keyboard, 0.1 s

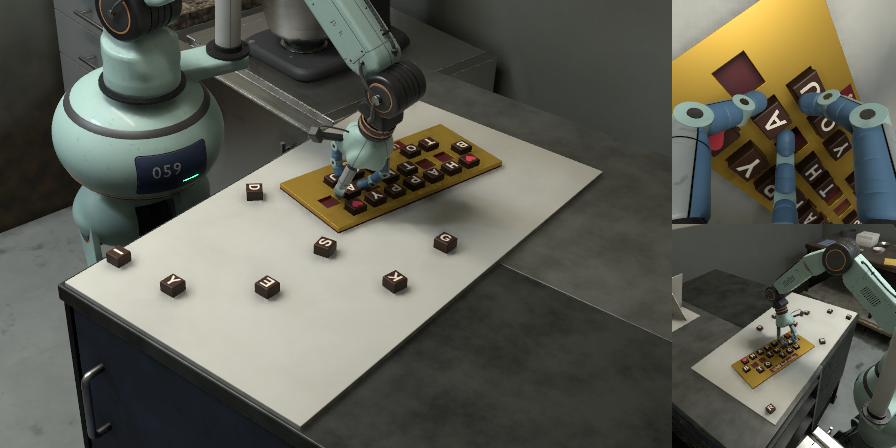R 49 1000 1593, -26 90 34, 42 -21 88, 34, tips 0 -25 146, 19 12 145, -23 15 147. Base. Camera 1962, 2 56 83, 100 -3 0

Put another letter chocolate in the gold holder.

> z10 thumb 0 -1 0 index 1 1 0 middle -1 0 0
